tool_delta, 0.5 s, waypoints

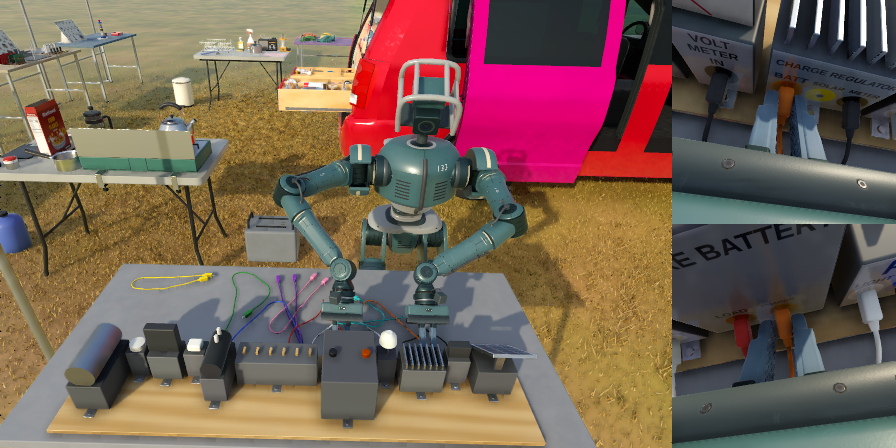R 30 844 745, -3 75 -66, -100 0 4, 17. L 263 847 742, -1 65 -76, -100 0 2, 13. Base. Camera 894, 1 52 85, 100 -2 0

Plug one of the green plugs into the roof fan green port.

R501500490500500500503 L502499489500500500507 B499500500
